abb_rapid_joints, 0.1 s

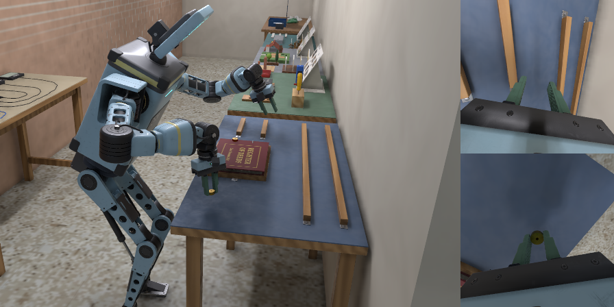R joints 104 79 -84 127 78 -84 -84, 404 -376 51, 11 -5 -99, -74 -67 -5, 25. L joints 74 50 -30 110 49 -103 -70, 563 360 129, 45 10 -89, 88 -24 42, 44. Torso joints 405. Base. Camera 639 -1756 778, -11 92 -39, 99 14 4
T_ROB_R: MoveAbsJ [104.2,79.4,-83.8,127.3,77.7,-84.0,-83.6], vmax, fine, tool0;
T_ROB_R: g_MoveTo 24.8;
T_ROB_L: MoveAbsJ [74.5,49.5,-29.6,110.4,48.9,-102.9,-69.8], vmax, fine, tool0;
T_ROB_L: g_MoveTo 43.6;
Set_torso [404.6];
Set_base [0.0,0.0,0.0];

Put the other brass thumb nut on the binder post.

T_ROB_R: MoveAbsJ [105.1,71.8,-84.1,131.9,72.0,-84.3,-83.7], vmax, fine, tool0;
T_ROB_R: g_MoveTo 0.0;
